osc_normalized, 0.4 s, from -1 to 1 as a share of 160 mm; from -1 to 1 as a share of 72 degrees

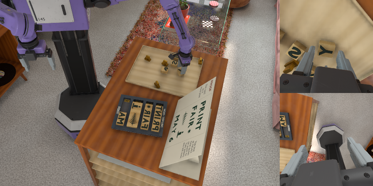R 490 0 412, 0 0 -100, 0 -100 0, 94. L 210 692 48, 0 0 -100, 99 11 0, 52. Base. Camera 1226 340 1156, -61 6 -79, 8 100 1

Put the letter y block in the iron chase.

[0.000, 0.000, 0.000, 0.000, 0.000, 0.000, -1.00, 0.006, 0.000, -0.070, 0.000, 0.000, 0.000, -0.10, 0.000, 0.000, 0.000]
